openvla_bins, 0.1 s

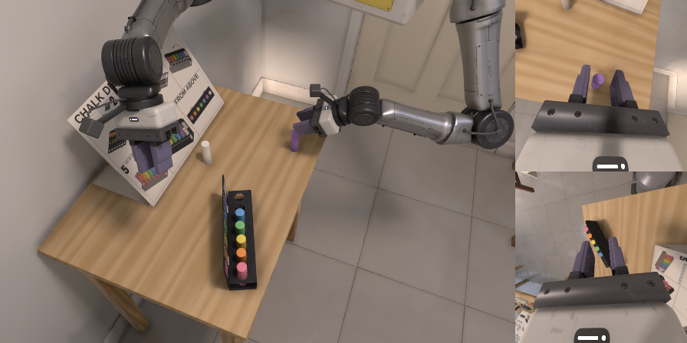R -179 -14 680, 10 92 37, -91 -6 40, 26. L 118 -130 1036, -80 16 58, 27 -77 58, 34. Base. Camera 867, 0 -60 -80

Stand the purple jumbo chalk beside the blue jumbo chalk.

128 128 128 128 128 128 70 125 130 133 128 128 128 94 128 128 128
